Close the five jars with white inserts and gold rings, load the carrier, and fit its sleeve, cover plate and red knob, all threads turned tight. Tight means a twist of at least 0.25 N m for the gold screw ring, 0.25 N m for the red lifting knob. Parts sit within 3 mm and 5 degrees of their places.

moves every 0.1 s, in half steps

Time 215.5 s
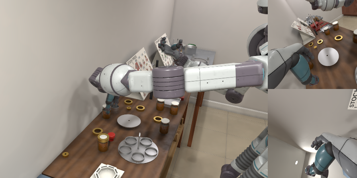C525 R566598637505429430400501492080t521507653i533608654m509608655e689683641 L479680564501600499475500403071t521488653i534397655m509397655e537589457

L461506620501460502500e488500589
L461506611502464503500e491500587
L471514580502474503500
L483522548502484503500
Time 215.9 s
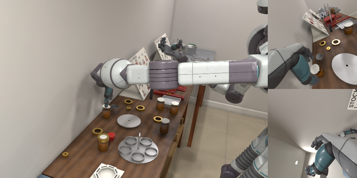C525 R566599637505429430400501492080t521507653i533608654m509608655e689683641 L473681583501600499495499400071t521488653i534397655m509397655e534590475

L491520521
L494512510501496502500
hold
hold
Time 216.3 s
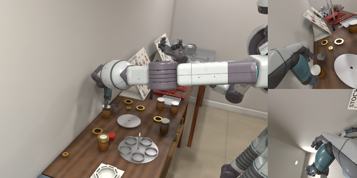C525 R566599637505429430400501492080t521507653i533608654m509608655e689683641 L471684586500600500499500400071t521488653i534397655m509397655e534592478

L500502500
hold
hold
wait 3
L501518497t500496500i500503500m500503500
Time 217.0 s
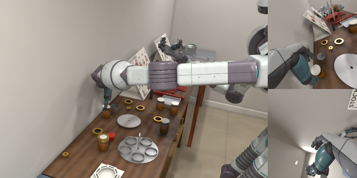C525 R566599637505429430400501492080t521507653i533608654m509608655e689683641 L471684586500600500499500400071t521488653i534397655m509397655e534592478

L501536493i499501500m500502500
L501546493t501485499i499507499m500507499
L497536499t500498500i500502500m500502500e502518508
L501522502t500494500i500504500m500504500e502506508
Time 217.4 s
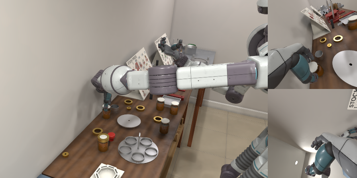C525 R566599637505429429400501492080t521507653i533608654m509608655e689683641 L471692585500600500499500400056t522478653i533402654m509402654e535597479

Lt500505500i500499500m500499500
Lt500503500
L499500498i500499500
Lt500498500i500502500m500502500
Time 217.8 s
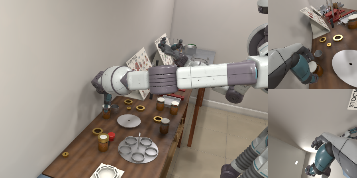C525 R566599637505429430400501492080t521507653i533608654m509608655e689683641 L472693585500600500499500400060t521482653i533401654m509402654e535597480

Lt500494500i500506500m500506500
Lt500491500i500509500m500509500
Lt500489500i500510500m500510500
Lt500490500i500511500m500511500
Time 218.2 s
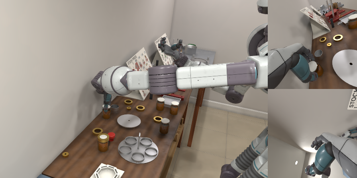C525 R566599637505429430400501492080t521507653i533608654m509608655e689683641 L471693585500600500499500400044t521474653i533409655m509410654e535597480

Lt500499500i500501500m501500500
Lt501491498i500503499m500502499
Lt502482496i499506498m500505497
L500496500t502481495i499508498m499508497
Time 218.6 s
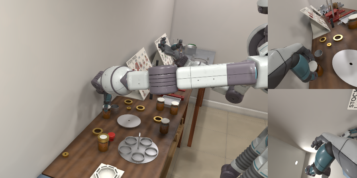C525 R566599637505429430400501492080t521507653i533608654m509608655e689683641 L471693585500600500499500400042t522473653i534410655m509411654e535597480

L500470500t502480495i499512498m500511497
L499436498
L498398488t501481496e494436469
L499384473e496426456
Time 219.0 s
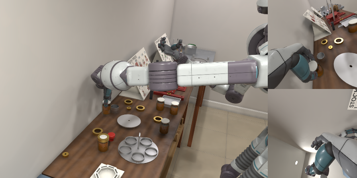C525 R566598637505429430400501492080t521507653i533608654m509608655e689683641 L471685585500600500499500400040t522472653i534411655m509411654e534590476

L493388442e501432436
L487410415e507448421
L480434390e511464409
L481456378e517478406
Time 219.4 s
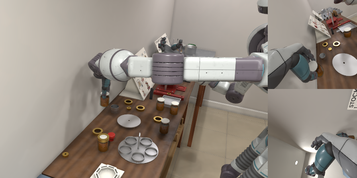C525 R566599637505429430400501492080t521507653i533608654m509608655e689683641 L469662568499600500499500400040t521472653i534412655m509412654e536578460

L478474370e521492406
L478484370e523498414
L479492367e525502417
L480498369e526504424
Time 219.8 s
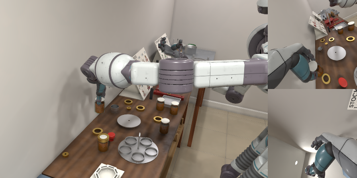C525 R566599637505429429400501492080t521507653i533608654m509608655e689683641 L465658541500600500499500400040t521472653i534412655m509412654e541577441

L479502367e527508430
L480502369e529508436
L478508370e528510443
L479524372e524516452
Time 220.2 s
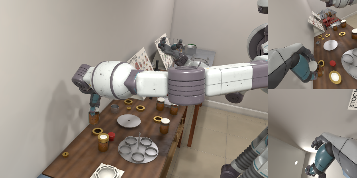C525 R566598637505429429400501492080t521507653i533608654m509608655e689682641 L461659514500600500499500400040t521472653i534412655m509412654e547579427

L481542378e520524462
L481556387t502479495e516530471
L485580410e509540488
L489596435e504548503
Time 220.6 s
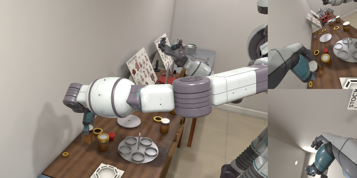C525 R566599637505429429400501492080t521507653i533608654m509608655e689683641 L457671490500600500499500400040t522472653i534412655m509412654e550585421

L495584466e499540510
L498562488e497528511
L499536498e498516508
L500518500
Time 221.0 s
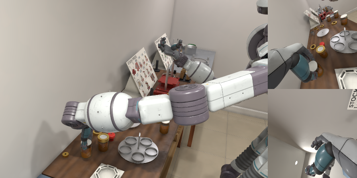C525 R566599637505429430400501492080t521507653i533608654m509608655e689683641 L456685486501600500499500400040t522472653i534412655m509412654e550593424

hold
L503502501
hold
hold
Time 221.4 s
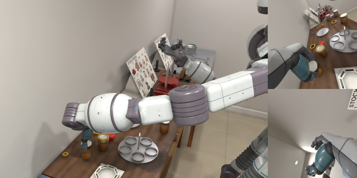C525 R566599637505429430400501492080t521507653i533608654m509608655e689683641 L457686486500600500499500400040t522472653i534412655m509412654e550593424

hold
L500514500503500498500
L499528498507500496500
L499538498506500494500t503480495
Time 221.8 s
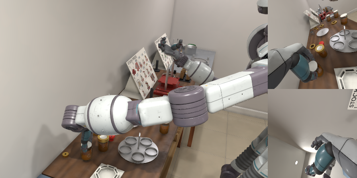C525 R566599637505429430400501492080t521507653i533608654m509608655e689683641 L457690486502600502499502400040t522472653i534412655m509412654e549596425

L497528499
L500516500
hold
hold
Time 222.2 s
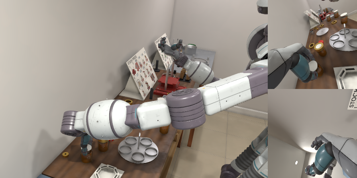C525 R566599637505429430400501492080t521507653i533608654m509608655e689683641 L456693486503600503499503400040t523472653i534411655m509412654e549599427

hold
L499500498
hold
L500500500
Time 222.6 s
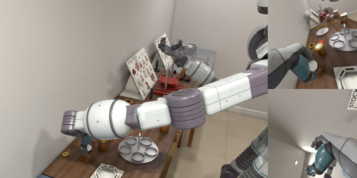C525 R566599637505429430400501492080t521507653i533608654m509608655e689683641 L456693486503600503499503400040t523472653i534411655m509412654e549599427

hold
L500502500t501483497i498510498m500508498
Lt500493499i499504499m500503499
Lt500501500i500499500m500499500
hold
Lt500501500
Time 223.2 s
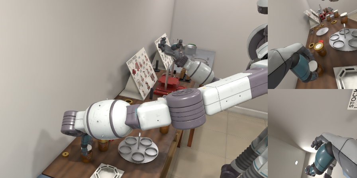C525 R566599637505429430400501492080t521507653i533608654m509608655e689683641 L457693486503600503499503400044t522474653i534409655m509410654e549599427

Li500499500m500499500
Lt500502500i500498500m500498500
Lt500506500i500493500m500494500
Lt500510500i499490500m500490500
Lt499511500i499490500m500489500
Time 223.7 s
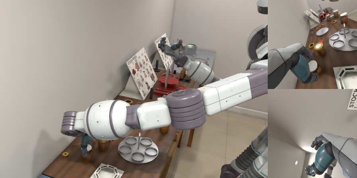C525 R566599637505429430400501492080t521507653i533608654m509608655e689683641 L457693486503600503499503400059t522481653i534401655m509402654e549599427

hold
hold
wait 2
L500498500
L501478502
